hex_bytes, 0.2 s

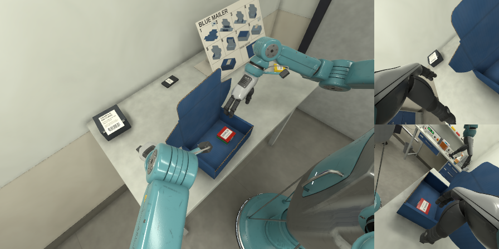R 148 552 450, -1 100 -1, -78 -1 -62, 82, tips 15 -2 125, 21 95 126, 4 95 126. L -120 473 192, -1 100 0, 73 0 -68, 96, tips 15 12 123, 21 -105 125, 4 -106 126. Base. Camera 675, -8 82 57, 100 10 0

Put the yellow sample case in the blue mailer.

76E59C82D7F77F692B23E800800800800800800800800800800800800800800800000800800800800800800800800800800800800
